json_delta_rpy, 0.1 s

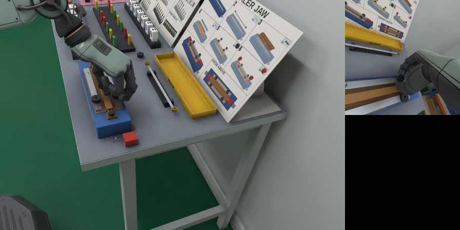R 580 -111 879, 0 1 -100, 71 -70 0, 25, tips 19 34 148, 31 78 149, 8 79 150, -14 48 80. Base. Camera 375 -690 1361, 42 61 -68, 86 -51 7

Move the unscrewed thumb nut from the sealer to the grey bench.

{"arm": {"position": {"x": 0.6, "y": -0.1, "z": 0.0}, "rotation": {"roll": -0.1, "pitch": 0.1, "yaw": -7.2}}}
